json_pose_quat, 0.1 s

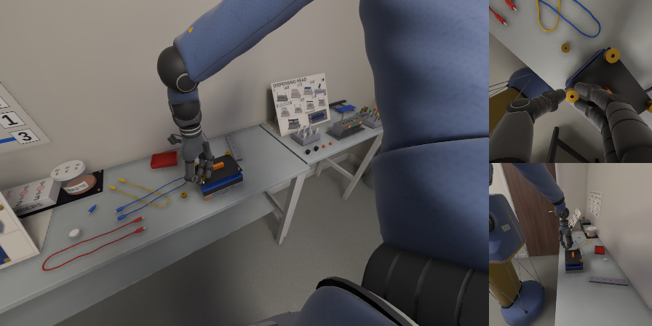R 604 -71 134, 0 0 -100, 74 -67 0, 14, tips 0 -19 176, 15 16 178, -15 18 178. Base. Camera 134 -37 591, 69 -29 -66, -39 -92 0
{"arm": {"position": [0.604, -0.071, 0.134], "rotation": [0.001, -0.913, -0.407, 0.001], "gripper": 0.014, "thumb": [0.000, -0.019, 0.176], "index": [0.015, 0.016, 0.178], "middle": [-0.015, 0.018, 0.178]}, "base": [0.000, 0.000, 0.000]}

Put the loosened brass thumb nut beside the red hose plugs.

{"arm": {"position": [0.604, -0.064, 0.147], "rotation": [0.001, -0.943, -0.334, 0.001], "gripper": 0.000, "thumb": [0.000, -0.013, 0.173], "index": [0.015, 0.011, 0.176], "middle": [-0.015, 0.012, 0.176]}}
